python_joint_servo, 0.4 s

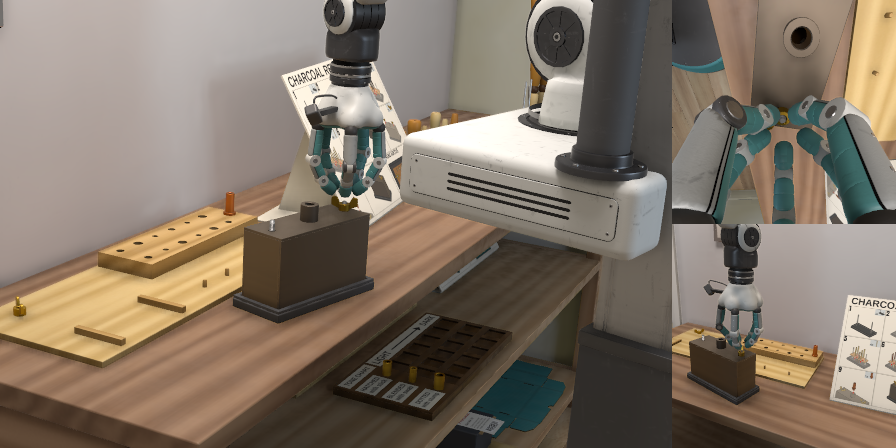R joints 9 22 128 0 29 36, 458 -61 160, 0 0 -100, 71 -71 0, 24, tips 0 -20 147, 19 -7 147, 12 16 147, -12 16 146, -19 -7 147. Torso joints 745. Base. Camera -531 1188 580, 60 -75 -29, -77 -64 6
arm.servo_j([0.156, 0.387, 2.240, 0.002, 0.514, 0.627])
arm.gripper.move(0.024)
arm.move_thumb(0.000, -0.020, 0.147)
arm.move_index(0.019, -0.007, 0.147)
arm.move_middle(0.012, 0.016, 0.147)
arm.move_ring(-0.012, 0.016, 0.146)
arm.move_little(-0.019, -0.007, 0.147)
torso.move(0.745)
base.move(0.000, 0.000, 0.000)

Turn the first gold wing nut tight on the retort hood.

arm.servo_j([0.156, 0.386, 2.240, -0.003, 0.516, -0.224])
arm.move_ring(-0.012, 0.015, 0.146)
arm.move_little(-0.018, -0.007, 0.146)
